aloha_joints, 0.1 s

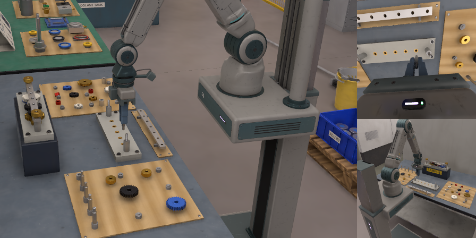R joints -7 32 -1 122 1 26 2, 478 45 109, 0 0 -100, -6 100 0, 9. Torso joints 580. Base. Camera 768 1485 870, -28 -84 -46, -96 29 5
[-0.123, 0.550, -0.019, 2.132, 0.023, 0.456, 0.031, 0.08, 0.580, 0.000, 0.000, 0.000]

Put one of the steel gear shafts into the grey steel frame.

[-0.118, 0.626, -0.017, 2.135, 0.023, 0.378, 0.027, 0.00, 0.580, 0.000, 0.000, 0.000]
